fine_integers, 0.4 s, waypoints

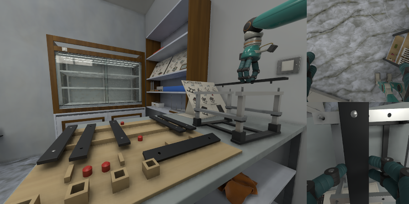R 204 -740 237, 1 2 -100, 41 91 2, 31, tips 0 -25 145, 12 23 146, -12 23 146. L 510 464 355, 26 0 -96, -1 -100 0, 126, tips 0 75 145, 12 -74 147, -12 -74 147. Base. Head -46 6. Camera 168 -66 185, 69 -71 -10, -72 -70 0
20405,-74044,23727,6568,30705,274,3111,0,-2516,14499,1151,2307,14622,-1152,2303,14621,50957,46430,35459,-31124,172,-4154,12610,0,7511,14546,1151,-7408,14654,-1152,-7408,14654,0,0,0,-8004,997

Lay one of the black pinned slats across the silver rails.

19196,-75507,22280,6685,30605,198,1630,0,-1305,14141,1151,1425,14406,-1151,1313,14347,50966,46444,35451,-31120,170,-4150,12610,0,7513,14545,1151,-7408,14653,-1152,-7409,14653,-4,-13,-1,-8004,1022
